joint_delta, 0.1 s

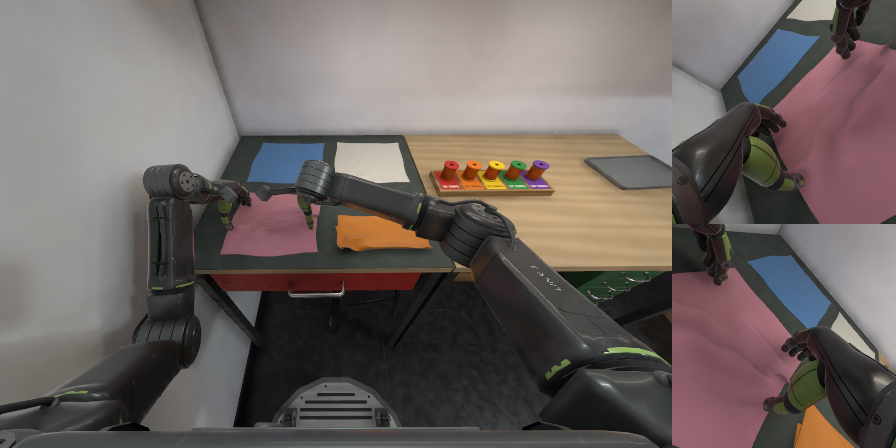R joints 71 6 -78 80 -143 75 -121, 560 80 849, 3 0 -100, 97 24 3, 76, tips 15 1 124, 22 92 126, 4 92 125, -13 92 121, -28 94 108. L joints 32 15 4 99 23 -93 -12, 556 272 848, 2 0 -100, -97 24 -2, 76, tips 15 -1 124, 21 -92 125, 4 -92 125, -13 -93 122, -28 -93 108. Torso joints 358. Base. Head 0 49. Camera 101 1 1324, 66 0 -75, 0 -100 0

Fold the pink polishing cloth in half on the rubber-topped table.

R496500497498497495502501t500500500i500500500m500500500r500500500l500501500 L492499501500500511497501t500500500i500500500m500500500r500500500l500499500 B500500500
